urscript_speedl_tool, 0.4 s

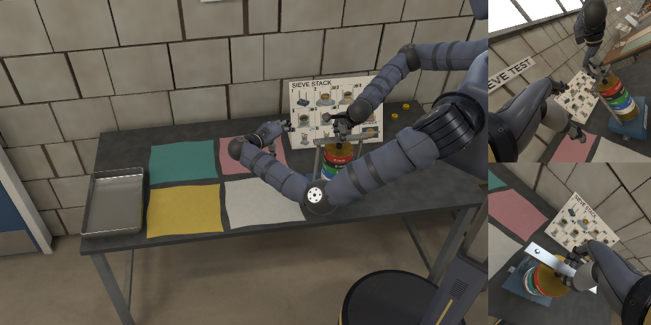R 320 1033 1207, 3 100 0, -13 1 99, 21, tips 14 29 124, 24 65 125, 7 65 126, -10 42 56, -22 42 51. L 102 977 1120, 38 82 43, -54 58 -61, 96, tips 15 12 123, 21 -106 124, 4 -106 125, -13 -107 122, -28 -104 102. Base. Camera 1324, -2 69 72, 100 3 0

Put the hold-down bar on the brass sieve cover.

speedl(in_tool([0.001, 0.000, 0.026, 0.00, 0.00, 0.00]), a=5) # right
rq_move(237) # right
set_thumb([0.000, 0.000, 0.000]) # right
set_index([0.000, 0.000, 0.000]) # right
set_middle([0.000, 0.000, 0.000]) # right
set_ring([0.000, 0.000, 0.000]) # right
set_little([0.000, 0.000, 0.000]) # right
speedl(in_tool([0.000, 0.000, 0.000, 0.00, 0.00, 0.00]), a=5) # left
rq_move(0) # left
set_thumb([0.000, 0.000, 0.000]) # left
set_index([0.000, 0.000, 0.000]) # left
set_middle([0.000, 0.000, 0.000]) # left
set_ring([0.000, 0.000, 0.000]) # left
set_little([0.000, 0.000, 0.000]) # left
set_base([0.000, 0.000, 0.000])
